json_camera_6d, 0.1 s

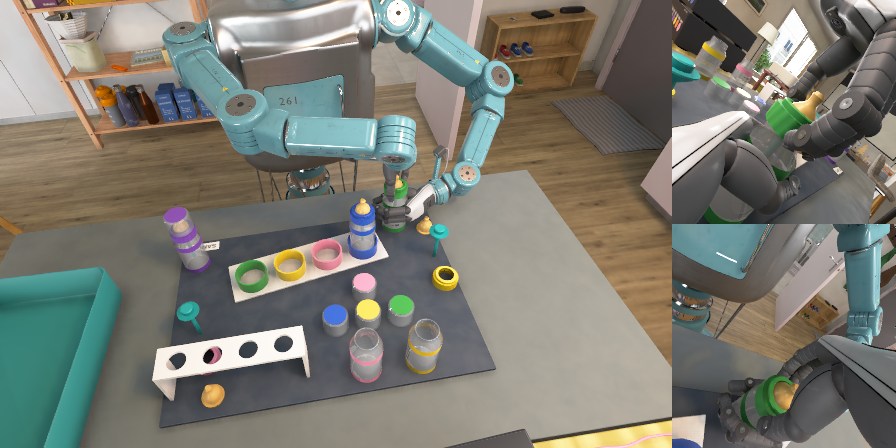R 132 -84 909, 5 69 72, 35 -69 64, 46, tips 15 14 124, 21 75 125, 4 75 125. L 93 -44 957, -96 0 28, 20 -72 67, 4, tips 15 -33 120, 21 -57 121, 4 -47 121. Base. Camera 734, -5 -69 -72
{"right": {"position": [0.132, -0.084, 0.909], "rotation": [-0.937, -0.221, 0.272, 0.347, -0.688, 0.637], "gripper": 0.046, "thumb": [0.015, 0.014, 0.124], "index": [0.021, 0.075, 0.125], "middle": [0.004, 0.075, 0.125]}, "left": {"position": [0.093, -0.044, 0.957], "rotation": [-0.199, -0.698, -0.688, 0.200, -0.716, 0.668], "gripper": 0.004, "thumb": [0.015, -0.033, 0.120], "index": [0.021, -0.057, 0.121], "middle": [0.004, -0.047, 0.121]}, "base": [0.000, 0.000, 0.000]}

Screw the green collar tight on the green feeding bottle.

{"right": {"position": [0.132, -0.083, 0.909], "rotation": [-0.908, -0.271, 0.318, 0.415, -0.670, 0.615], "gripper": 0.029, "thumb": [0.018, 0.053, 0.112], "index": [0.020, 0.052, 0.118], "middle": [0.005, 0.064, 0.121]}, "left": {"position": [0.094, -0.044, 0.958], "rotation": [-0.200, -0.698, -0.687, 0.199, -0.716, 0.669], "gripper": 0.000, "thumb": [0.018, -0.063, 0.107], "index": [0.020, -0.045, 0.116], "middle": [0.005, -0.042, 0.119]}, "base": [0.000, 0.000, 0.000]}
